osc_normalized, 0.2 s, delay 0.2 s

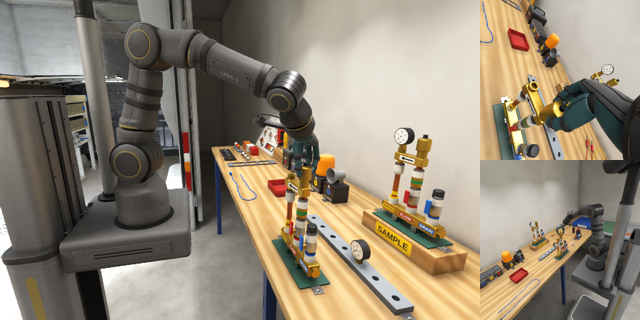R 465 -106 259, 0 0 -100, 86 51 0, 27, tips 13 18 105, 20 58 106, 5 58 106. Base. Camera 188 -637 447, 20 94 -27, 98 -21 -1

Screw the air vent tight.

[0.000, 0.000, 0.000, 0.000, 0.000, 0.000, 0.75, 0.007, 0.067, -0.031, -0.006, -0.033, -0.010, -0.006, -0.033, -0.016, 0.000, 0.000, 0.000]
